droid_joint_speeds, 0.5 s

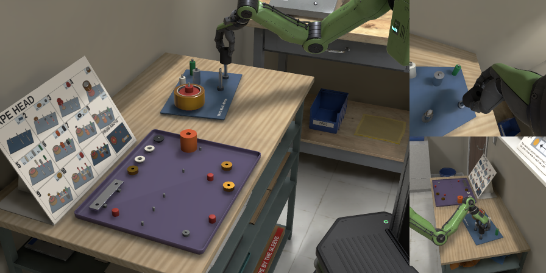R joints 28 35 96 -107 56, 531 -453 119, -1 0 -100, 38 -93 0, 34, tips 15 22 124, 24 71 125, 7 71 125, -10 43 56. Torso joints 687. Base. Camera 920 1337 918, -14 -83 -54, -98 18 -2

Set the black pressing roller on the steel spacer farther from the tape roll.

[-0.05, -0.01, -0.02, 0.07, 0.02, 0.80, 0.000, 0.000, 0.000, 0.000, 0.000, 0.000, 0.000, 0.000, 0.000, 0.000, 0.000, 0.000, 0.000, 0.000, 0.000, 0.000]
